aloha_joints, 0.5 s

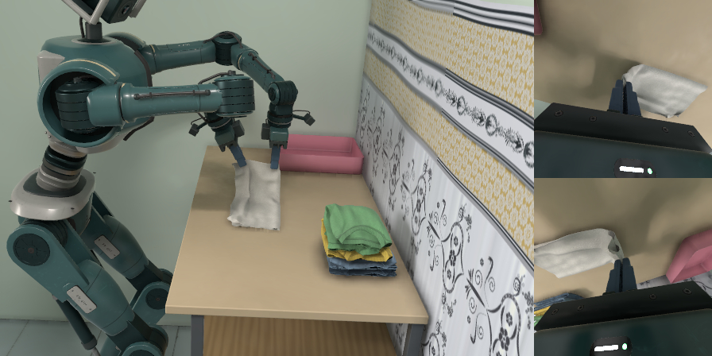R joints 96 0 -103 107 -117 77 -63, 392 104 106, 46 13 -88, 2 99 16, 2. L joints 100 22 -108 88 98 -84 -118, 483 100 104, -3 12 -99, -3 -99 -12, 4. Torso joints 339. Base. Camera 341 -1385 646, 8 93 -37, 100 -6 6
[1.741, 0.381, -1.883, 1.533, 1.714, -1.458, -2.053, 0.03, 1.680, -0.006, -1.804, 1.866, -2.045, 1.349, -1.103, 0.02, 0.339, 0.000, 0.000, 0.000]

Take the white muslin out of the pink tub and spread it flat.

[1.759, 0.253, -1.866, 1.470, 1.722, -1.527, -1.998, 0.05, 1.704, 0.143, -1.794, 2.029, -2.091, 1.329, -1.054, 0.01, 0.339, 0.000, 0.000, 0.000]
